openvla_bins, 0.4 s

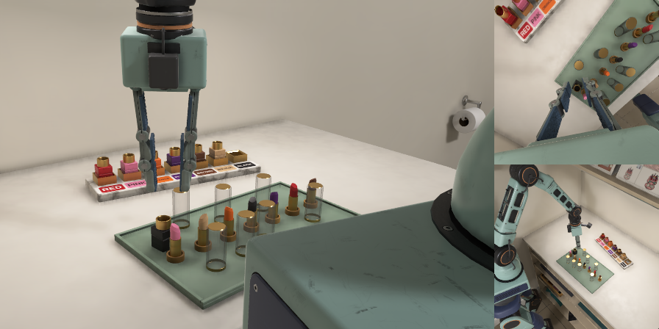R -103 12 625, -5 91 42, 99 0 11, 30. Camera 328, 4 -94 -34

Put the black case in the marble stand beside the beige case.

125 139 115 128 125 128 55
